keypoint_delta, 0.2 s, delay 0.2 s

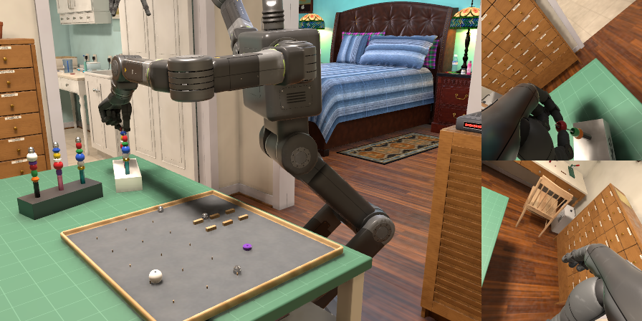R -382 -55 1680, 0 100 0, -97 0 -26, 96, tips 15 -12 123, 21 106 124, 4 106 125, -13 107 122, -28 104 102. L -353 294 1319, 0 100 0, 63 0 -77, 4, tips 17 -33 107, 18 -59 107, 6 -45 63, -10 -43 56, -22 -42 51. Base. Camera 423, 0 28 96, 100 1 0

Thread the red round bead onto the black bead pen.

R500500500 L500524499497500504502500497t500497498i501505498m500500501r500501500l501500500 B500500500
